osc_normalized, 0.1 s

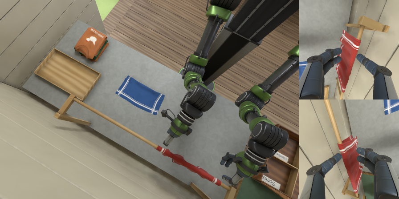R 746 -134 483, 41 1 -91, -90 13 -40, 36, tips 0 -27 145, 12 26 147, -12 26 147. L 745 135 484, 41 1 -91, 90 14 41, 36, tips 0 27 145, 12 -26 147, -12 -26 146. Base. Camera 804 -235 1157, -23 -8 -97, -50 87 5

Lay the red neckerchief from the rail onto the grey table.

[0.019, 0.006, 0.000, -0.004, 0.014, 0.000, 0.43, 0.000, 0.000, 0.000, 0.000, 0.000, 0.000, 0.000, 0.000, 0.000, 0.019, 0.006, -0.006, -0.004, 0.014, 0.000, 0.42, 0.000, 0.000, 0.000, 0.000, 0.000, 0.000, 0.000, 0.000, 0.000, 0.000, 0.000, 0.000]
